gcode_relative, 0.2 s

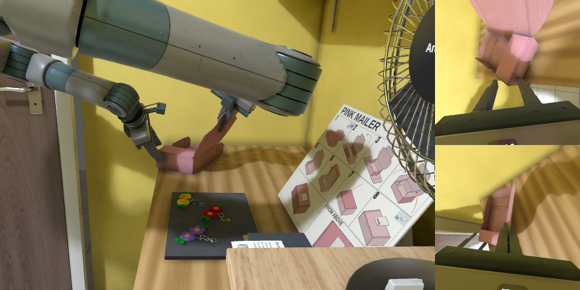R 763 -258 150, 40 45 -80, 3 -88 -48, 2. L 690 -77 58, 68 2 -73, -60 -55 -57, 54. Base. Camera -209 -675 416, 88 38 -30, 41 -91 5

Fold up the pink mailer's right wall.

T1 G91 G1 X0.0 Y0.0 Z0.0 A0.0 B0.0 C0.0 S0.0
T2 G91 G1 X3.2 Y-2.8 Z2.0 A5.2 B0.5 C-6.5 S54.0
